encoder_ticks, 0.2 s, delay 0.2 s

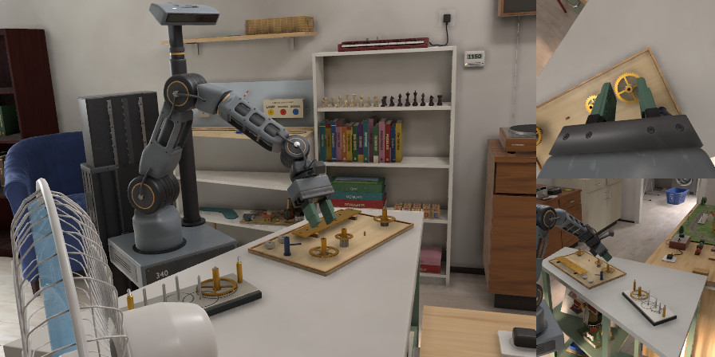R joints -34 19 105 -46 33 -108, 539 233 102, 62 -6 -78, -8 -100 1, 34. Torso joints 360. Base. Camera 1493 -548 512, -81 53 -24, 56 83 -5
1663,2268,3238,1528,2427,822,34,360,0,0,2048

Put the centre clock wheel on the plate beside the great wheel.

1665,2273,3238,1523,2421,828,34,360,0,0,2048
